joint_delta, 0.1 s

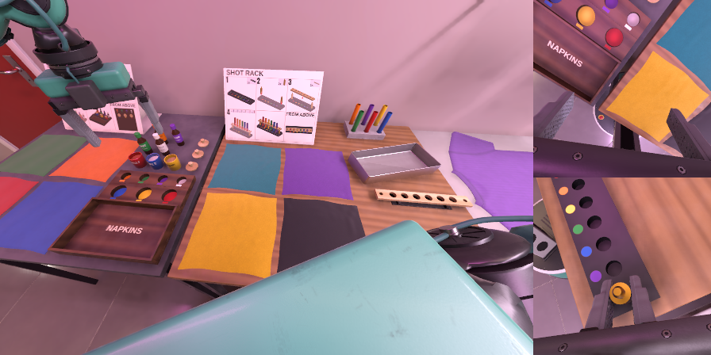R joints 29 132 -119 99 8 62 -163, -11 -653 875, 38 46 -80, 76 -65 -1, 19. L joints 118 37 -93 105 -65 97 -111, 514 138 1142, 0 0 -100, 0 -100 0, 110. Torso joints 583. Base. Camera 124 -28 1369, 60 -22 -77, -35 -94 0

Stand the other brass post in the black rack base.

R515501497500487495510481 B500500500
